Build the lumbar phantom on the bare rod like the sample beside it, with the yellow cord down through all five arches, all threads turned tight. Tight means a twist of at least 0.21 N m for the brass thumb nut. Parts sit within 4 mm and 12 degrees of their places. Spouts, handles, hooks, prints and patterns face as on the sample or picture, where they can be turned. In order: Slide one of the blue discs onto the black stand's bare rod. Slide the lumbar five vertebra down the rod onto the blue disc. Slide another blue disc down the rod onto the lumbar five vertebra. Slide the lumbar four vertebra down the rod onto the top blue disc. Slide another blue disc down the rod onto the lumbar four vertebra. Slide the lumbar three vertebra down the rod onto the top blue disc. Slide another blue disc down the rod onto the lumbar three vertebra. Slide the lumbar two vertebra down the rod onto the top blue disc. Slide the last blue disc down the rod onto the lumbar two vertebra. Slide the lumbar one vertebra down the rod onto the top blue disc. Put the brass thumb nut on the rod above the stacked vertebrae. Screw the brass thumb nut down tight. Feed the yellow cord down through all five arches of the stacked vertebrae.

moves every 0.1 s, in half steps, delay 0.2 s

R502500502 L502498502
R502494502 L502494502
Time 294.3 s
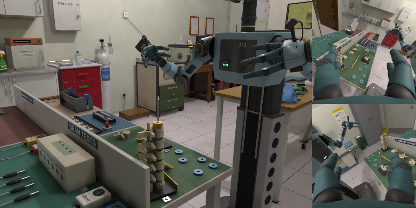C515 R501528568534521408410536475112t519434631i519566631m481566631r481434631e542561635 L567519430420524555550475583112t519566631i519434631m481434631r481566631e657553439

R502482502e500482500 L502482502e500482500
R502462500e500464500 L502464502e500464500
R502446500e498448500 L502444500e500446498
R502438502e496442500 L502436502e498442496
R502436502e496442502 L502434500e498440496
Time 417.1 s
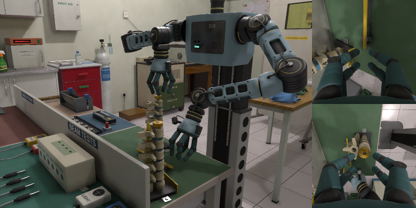C515 R505557506500600500569500572039t519472631i519527631m481527631r481473631e471510574 L520606456462587467565550557019t519518631i519483631m481483631r481517631e610533453

R504526516500416500500e494498512 L502502502
R502526514500432500500e498506508
R500520510500458500500 L502500502
hold
hold
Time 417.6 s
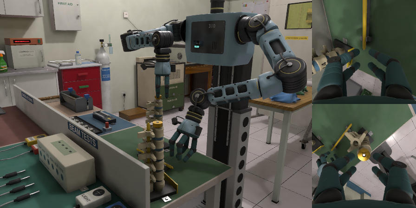C515 R507561509500600500502500600039t519472631i519527631m481527631r481473631e470509576 L520606456463587467565550557019t519518631i519483631m481483631r481517631e610533453

hold
R502498502
hold
Rt500508501i500489501
hold
Rt500506500i500489500
Ri500490499
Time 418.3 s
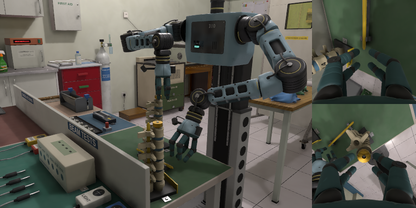C515 R507562510500600500493500600036t519474631i519526631m481527631r481473631e469509576 L520606456463587468565550557019t519518631i519483631m481483631r481517631e610533454

Rt500503499i500486497
Rt500505498 L500500502
Rt500507498
Rt500509497
Rt500510497
Rt500511497
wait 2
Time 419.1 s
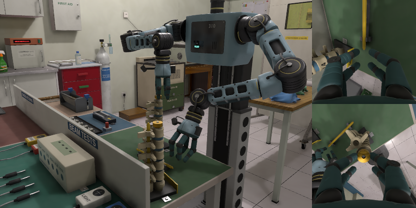C515 R507562510500600500493500600024t519480631i519520633m481527631r481473631e469509576 L520606456463587467565550557019t519518631i519483631m481483631r481517631e610533454

R500500494500546500500
R500500488500594500500
R496500482500632500500
R492500482498642500500
R488500484498644500500
R484500488498644500500
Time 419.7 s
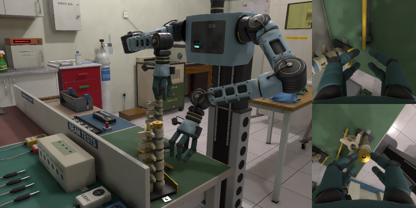C515 R506562507500600501544499590024t518480631i519520633m481527631r481473631e471511575 L520606456463587467565550557019t519518631i519483631m481483631r481517631e610533454

R482500492500644500500
R480500496500644500500t500499500e502510502
R480500502500644500500
R478500506500646500500t500501499
R478500510500646500500t500504499
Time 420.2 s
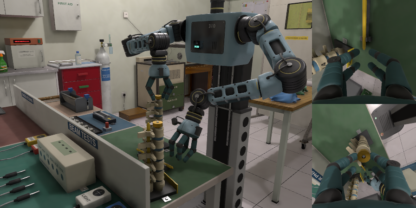C515 R503562505501600500600499506024t518479631i519519633m481527631r481473631e472514574 L520606456463587467565550557019t519518631i519483631m481483631r481517631e610533454

R478500516500646500500t500508498
R482500520500644500500t501510498
R486500524500644500500
R492500526500644500500
R498500526502644500500t499502499e496506518
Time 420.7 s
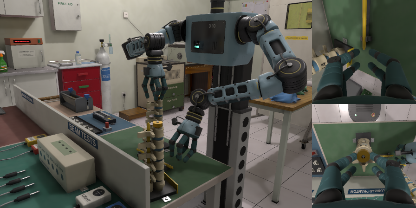C515 R499562507501600500554499416024t519479631i519519633m481527631r481473631e472518578 L520607456463587468565550557019t519518631i519483631m481483631r481517631e610533454

R504500526502644500500t499503499e494500516
R508500526502644500500t498504499e494498514
R512500524500646500500t499506498e492494514
R516500522500646500500t500507498e496498510
R520500518500646500500t501509498e498498504
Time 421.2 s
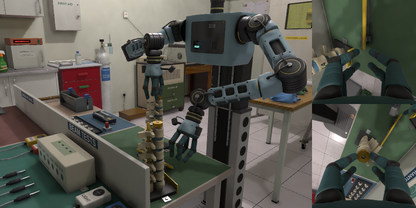C515 R498563511500600500453500412024t518479631i519519633m481527631r481473631e471520582 L520607456463587468565550557019t519518631i519483631m481483631r481517631e610533454

R522500514500644498500e500498500
R524500508500644498500e504504494
R524500504500644498500e508514492
R524500498500644500500e516524484
R522500494502638500500e518526482
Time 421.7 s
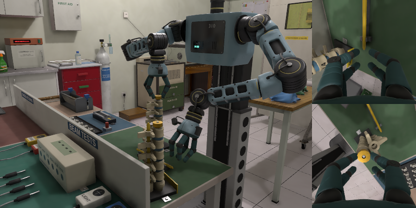C515 R502563514500600499400500498024t518480631i519520633m481527631r481473631e470520583 L520606456463587467565550557019t519518631i519483631m481483631r481517631e610533454

R516500496502598500500
R510500498500552498500
hold
hold
R502500504500500500500
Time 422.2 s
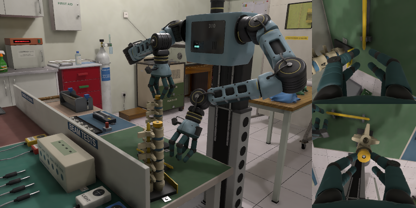C515 R505563513500600500425500567024t518480631i519520633m481527631r481473631e473524580 L520606456463587468565550557019t519518631i519483631m481483631r481517631e610533454

hold
hold
Rt500500499i500493498
Rt500499500i500499500
Rt500498500i500502500m500502500r500498500
Rt500497500i500505500m500505500r500495500
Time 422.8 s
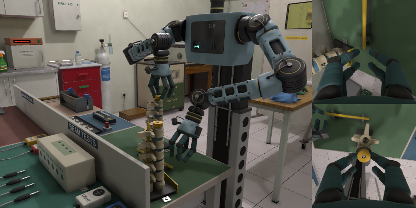C515 R505563513500600500426500567025t518479631i519520633m481527631r481473631e473524580 L520606456463587468565550557019t519518631i519483631m481483631r481517631e610533454

Rt500496500i500505500m500504500r500496500
Rm500499500r500501500
Rt500497500i500507499m500496500r500503500
Ri500504498r500504500
R496500504500474500500i500502498
R490498508500428500500i500499499
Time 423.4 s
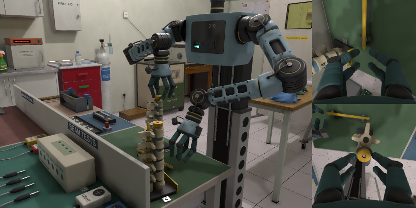C515 R506563513500600500426500567036t518474631i519526633m481529631r481471631e473524580 L520606456463587468565550557019t519518631i519483631m481483631r481517631e610533454

R484498510498384500500
R480498510498358500500
R476500506498352500500
R478500500500350500500e486468504
R478500494500350500500e488468500
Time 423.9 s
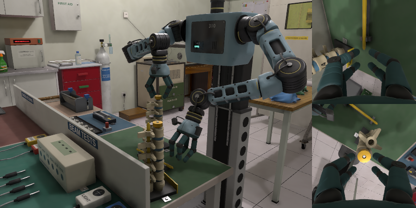C515 R503563514500600500402500519039t518473631i519528632m481527631r481473631e471522582 L520606456462587468565550557019t519518631i519483631m481483631r481517631e610533454

R482498488500350500500e490468494
R484498484498350500500
R488498482498350500500
R492498480498348500500
R498498480500348502500
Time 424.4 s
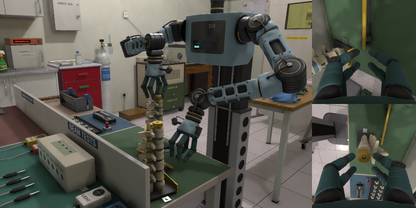C515 R499563512501600500438501421038t518473631i519527632m481527631r481473631e469515582 L520607456463587467565550557019t519518631i519483631m481483631r481517631e610533454

R504498480500350502500
R508498480500350502500e504478476
R514498482500350500500e504480478
R516498484500350500500e504480480
R522498490500350500500e504484482
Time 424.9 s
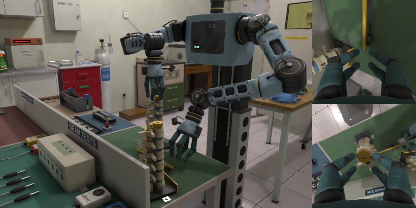C515 R498563507500600500542500409038t518473631i519527632m481527631r481473631e469512578 L520606456463587467565550557019t519518631i519483631m481483631r481517631e610533454

R522498494498350500500
R524498500500348500500
R524498504500350500500
R524498510500350500500
R522500514500350500500
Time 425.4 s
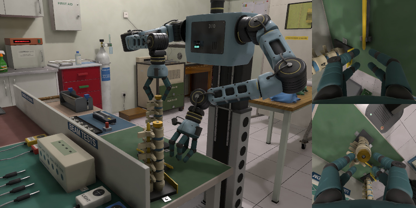C515 R502563505500600500600500497038t518473631i519527632m481527631r481473631e470508574 L520607456463587468565550557019t519518631i519483631m481483631r481517631e610533454

R518500518500350500500e496486504
R514500522500350500500e494484508
R510498524500350500500e492484512
R506498526500350500500e490490518
R502498522500376500500e492490514
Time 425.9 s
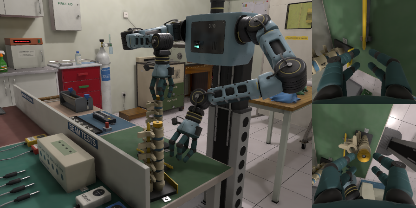C515 R506563507500600500548500588038t518473631i519527632m481527631r481473631e470506574 L520606456462587468565550557019t519518631i519483631m481483631r481517631e610533454

R500498516500422500500
hold
hold
hold
R500500502
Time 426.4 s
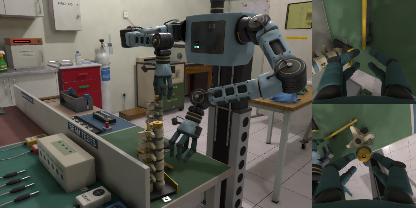C515 R507562511500600500473500596038t518473631i519527632m481527631r481473631e468504577 L520606456463587467565550557019t519518631i519483631m481483631r481517631e610533454

Rt500507500i500492500
Ri500488500
Ri500488500
hold
Rt500504499i500487498
Rt501506498i500487497
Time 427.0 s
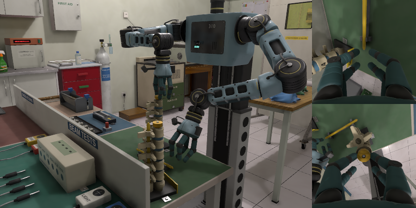C515 R507562511500600500472500596025t518478632i519520632m481527631r481473631e468504577 L520606456463587467565550557019t519518631i519483631m481483631r481517631e610533454

Rt501507498
R502500500t501509497
Rt500510497
Rt499511496
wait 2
R502500494498548498500
R502500488498598498500
R498500482498636500500
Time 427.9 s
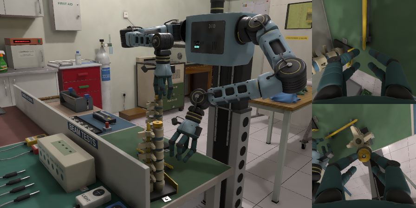C515 R507562511500600500473500596023t518480631i519520633m481527631r481473631e469504577 L520606456463587468565550557019t519518631i519483631m481483631r481517631e610533454

R494500480500646500500
R490500482500650500500e506508490
R486500484500650500500
R482500488500650500500
R480500492500650500500
